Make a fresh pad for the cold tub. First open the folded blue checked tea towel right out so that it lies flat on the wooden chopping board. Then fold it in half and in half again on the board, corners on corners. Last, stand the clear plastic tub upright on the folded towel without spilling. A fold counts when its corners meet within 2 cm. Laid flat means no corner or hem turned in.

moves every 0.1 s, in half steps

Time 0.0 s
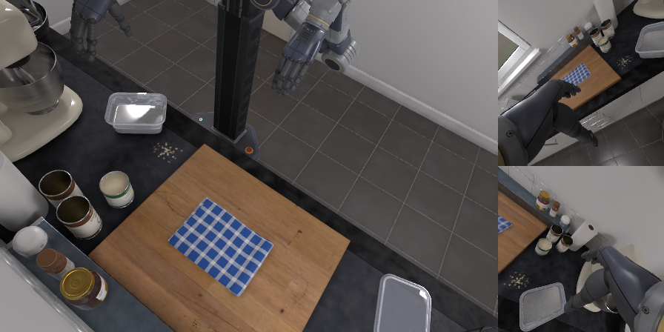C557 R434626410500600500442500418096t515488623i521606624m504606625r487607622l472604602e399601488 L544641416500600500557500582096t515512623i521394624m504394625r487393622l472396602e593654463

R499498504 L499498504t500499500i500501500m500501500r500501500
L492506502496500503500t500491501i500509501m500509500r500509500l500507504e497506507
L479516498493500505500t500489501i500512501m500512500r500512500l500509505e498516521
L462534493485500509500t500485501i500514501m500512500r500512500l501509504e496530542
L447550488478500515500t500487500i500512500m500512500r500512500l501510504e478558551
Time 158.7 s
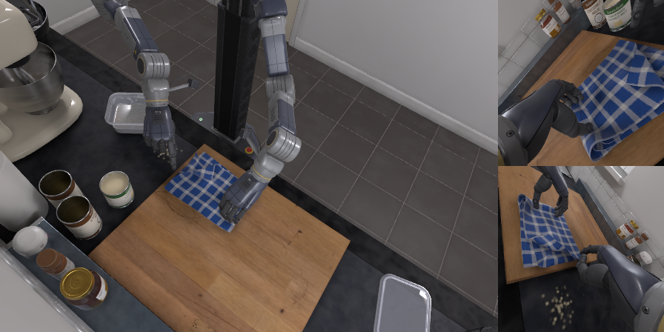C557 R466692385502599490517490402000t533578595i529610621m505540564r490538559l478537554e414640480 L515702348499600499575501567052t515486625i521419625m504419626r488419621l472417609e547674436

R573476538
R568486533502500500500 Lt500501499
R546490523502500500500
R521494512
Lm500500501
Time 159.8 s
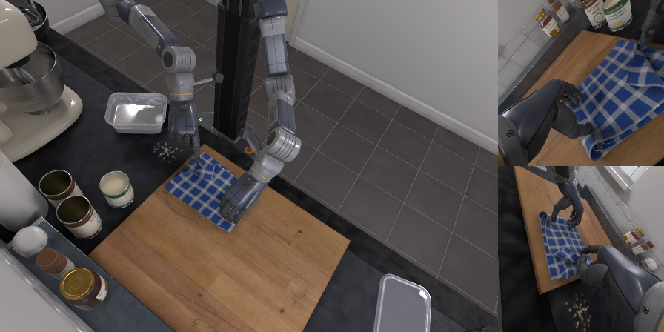C557 R482691389501600491517491402000t533578595i529610621m505540564r490538559l478537554e422638476 L515702348499600499575501567052t515487624i521420626m504420625r488419622l472417609e547674436

R560522453492500500500e586504481
R553526461494500499500e583508487
R537526472496500499500e566508495
R518530486 Lr500500501
R507536496 Lm499500500
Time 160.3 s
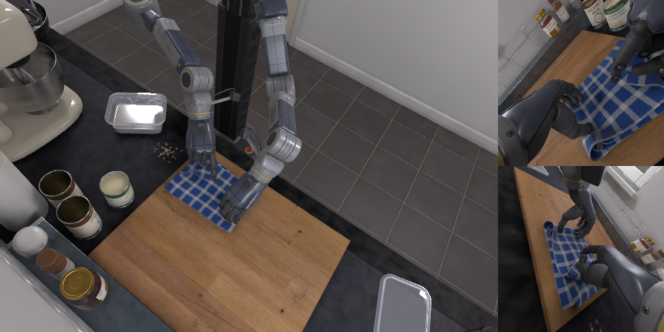C557 R493698379502599488517487402000t533578595i529610622m505540564r490538559l478537554e440640474 L516702348499600499575501567052t515487624i521420625m504420625r488419621l472417609e547674436

R501534504
R496526511500500500500
R490512522502500500500
R484502534504500501500
R481496538504500501500
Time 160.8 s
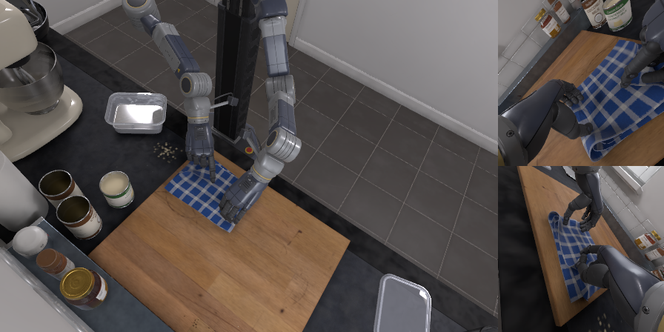C557 R492704383502599489517489402000t533578595i529610622m505540564r490538559l478537554e437643475 L515702348499600499575501567052t515487624i521420625m504420625r488419622l472417609e547674436

R482496540506500501500 Lt500500501
R482496540506500501500e460498506 Lm500499500
R482496542504500501500e460496506
R482496542504500501500 Lm501499500
R482498542504500501500
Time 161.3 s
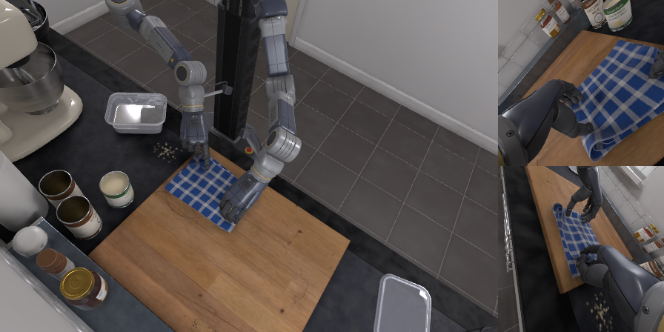C557 R487703393501600493517493402000t533578595i529610622m505540564r490538559l478537554e425643477 L515702348499600499575501567052t515486625i521420625m504419625r488419622l472417609e547674436

R482500542504500501500 Lr500500499
R482500542
R484500540 Lt501501499
R484500540
R486500540 Lm499500500r500500501
